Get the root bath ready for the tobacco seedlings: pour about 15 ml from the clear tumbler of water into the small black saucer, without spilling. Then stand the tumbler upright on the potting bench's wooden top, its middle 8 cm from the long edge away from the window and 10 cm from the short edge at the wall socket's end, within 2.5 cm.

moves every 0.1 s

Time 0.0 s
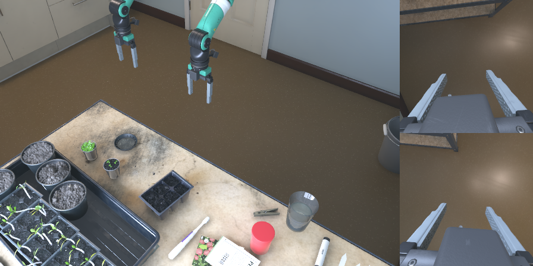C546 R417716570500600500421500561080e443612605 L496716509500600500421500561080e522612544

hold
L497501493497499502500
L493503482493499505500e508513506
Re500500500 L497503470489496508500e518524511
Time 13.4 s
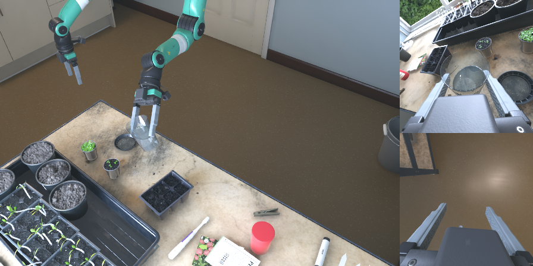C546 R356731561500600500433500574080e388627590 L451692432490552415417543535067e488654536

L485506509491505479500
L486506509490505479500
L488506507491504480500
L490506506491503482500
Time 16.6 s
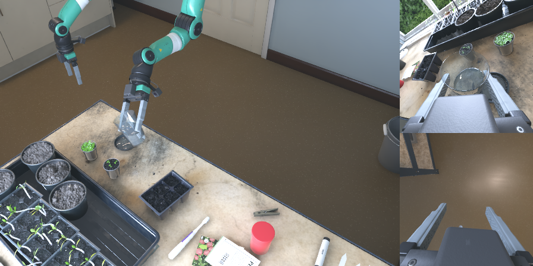C546 R356731561500600500433500574080e388627590 L440692438484553417419541542067e486655538

L497497501510500521500
L498497501509500520500
L498498501509500519500
L498498501508500517500
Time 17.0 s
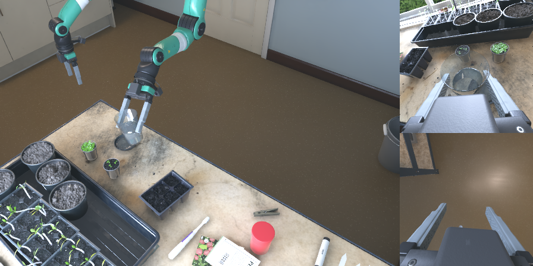C546 R356731561500600500433500574080e388627590 L439691438471556423412516545067e489655538

L499499500506500514500
L499499500504500510500
hold
hold
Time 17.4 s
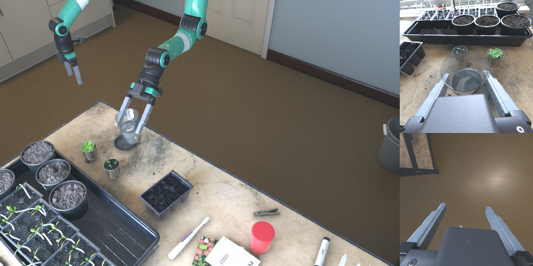C546 R356731561500600500433500574080e388627590 L439691438464557426411502545067e490655538

L500500500501500501500
hold
hold
hold
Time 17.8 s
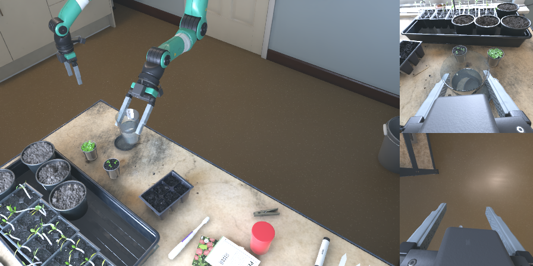C546 R356731561500600500433500574080e388627590 L439691438463557427411500545067e490655538

L495499504500501500500
L489500509500503500500
L478500517500506500500
L468500524500509500500
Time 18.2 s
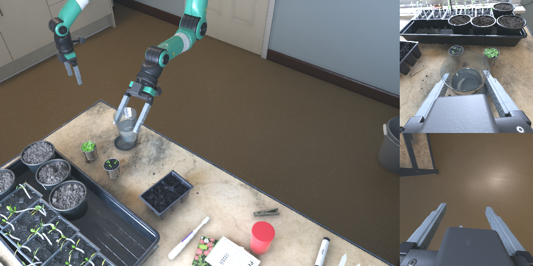C546 R356731561500600500433500574080e388627590 L436691441461557428412500548067e490655538

L458500532500512500500
L451500537500514500500
L447500540500515500500
L447501540500515500500
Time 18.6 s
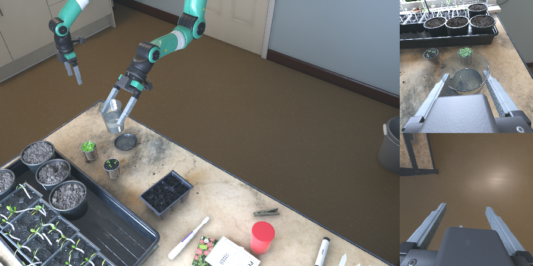C546 R356731561500600500433500574080e388627590 L421691452452557434420501559067e488656541

L451503538500514501500
L457506533500513501500
L469514524
L481520515500506500500
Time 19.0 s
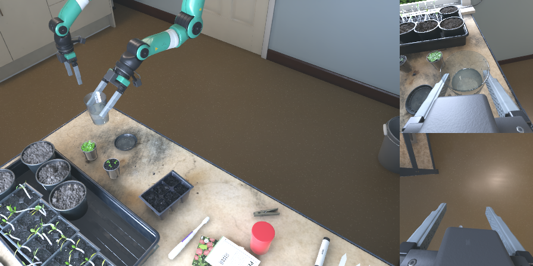C546 R356731561500600500433500574080e388627590 L407693463442557441429500570067e485655542

L491520507
L497516503
L500510501
hold
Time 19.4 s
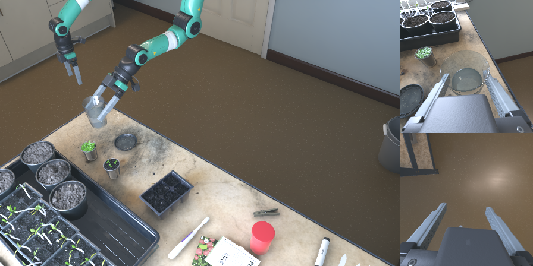C546 R356731561500600500432500574080e388627590 L404699465441557443431501572067e484655542

hold
hold
hold
L500502500500500500513
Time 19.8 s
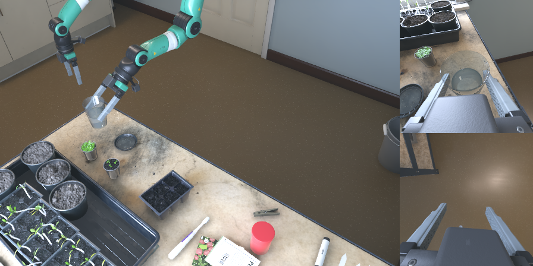C546 R356731560500600500433500574080e388627590 L404699465441557443431500572067e485655542

hold
hold
hold
L502499502
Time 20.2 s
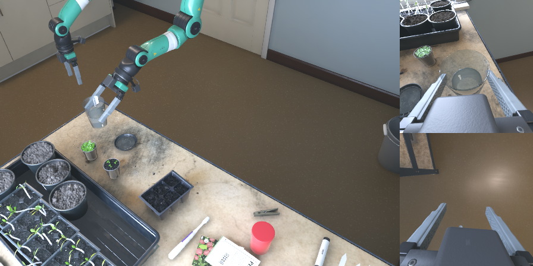C546 R356731560500600500433500574080e388627590 L404700465441557443431500572080e484655542

L506499506
L513497512
L521495520
L528491527499500501500
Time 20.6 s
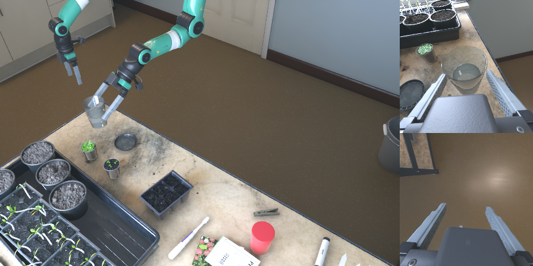C546 R356731560500600500433500574080e388627590 L408699468441557443431500572080e488657546

L533487533498500502500
L535483534497500503500
L534482533497500503500
L529483528497500503500
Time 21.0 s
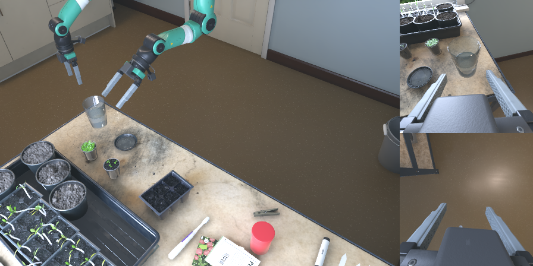C546 R356731561500600500433500574080e388627590 L419694479439554441431500572080e500659557

L521487521
L513491513
L506495506499500501500
hold
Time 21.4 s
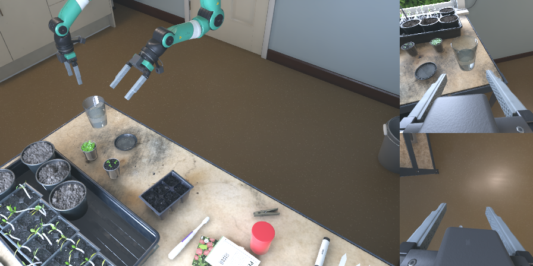C546 R356731561500600500433500574080e388627590 L425691485439552440431500572080e507658564

hold
hold
hold
hold
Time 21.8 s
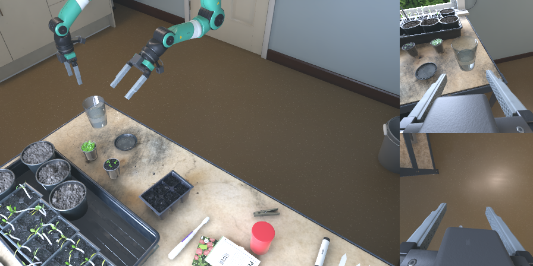C546 R356731560500600500433500574080e388627590 L425690485438551440431500572080e507658564

hold
hold
hold
hold
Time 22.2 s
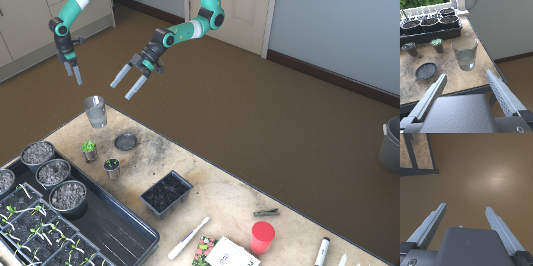C546 R356731560500600500433500574080e388627590 L425690485438551440431500572080e507658564

hold
hold
hold
hold
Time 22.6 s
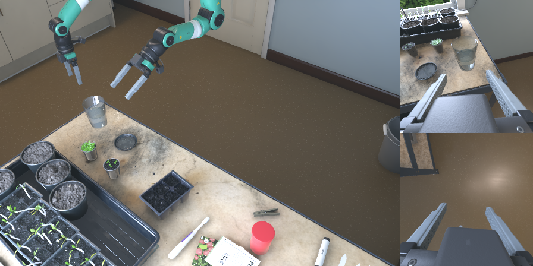C546 R356731560500600500433500574080e388627590 L425690485438551440431500572080e507658564

hold
hold
hold
hold
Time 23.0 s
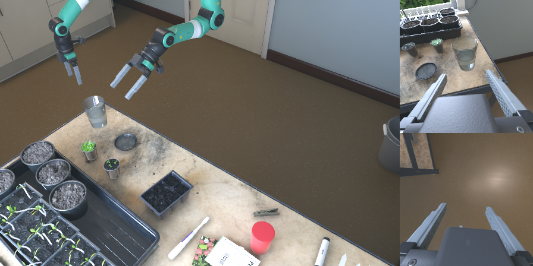C546 R356731560500600500433500574080e388627590 L425690485438551440431500572080e507658564

done
